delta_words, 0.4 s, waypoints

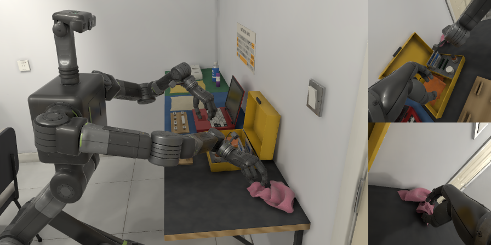R 229 673 938, 37 86 -34, 63 -50 -59, 31, tips 15 23 124, 24 70 126, 7 69 126, -10 40 66, -21 39 60. L 61 551 1262, 7 100 -5, -84 9 53, 33, tips 15 -23 125, 24 -71 125, 6 -71 125, -10 -40 66, -21 -39 60. Base. Camera 713, -2 41 91, 100 5 0

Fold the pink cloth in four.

R left 10 down 1 near 10 ccw 2 tipleft 1 open 1t500500500i500500500m500500500r500500500l501500500 L right 0 close 1t500500500i500501500m500500500r500500500l499500500
